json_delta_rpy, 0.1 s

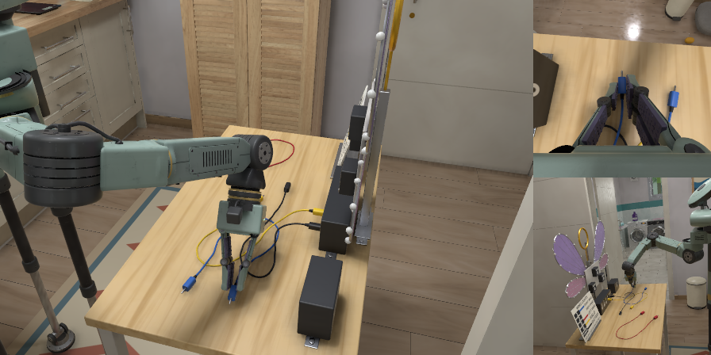R 681 56 45, 16 -57 -81, -96 -28 0, 13. Base. Camera 1003 -451 675, -37 74 -55, 89 45 1

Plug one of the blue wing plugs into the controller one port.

{"arm": {"position": {"x": -1.2, "y": 11.4, "z": 15.1}, "rotation": {"roll": 0.1, "pitch": 0.0, "yaw": 3.5}, "grip": 0.00}}
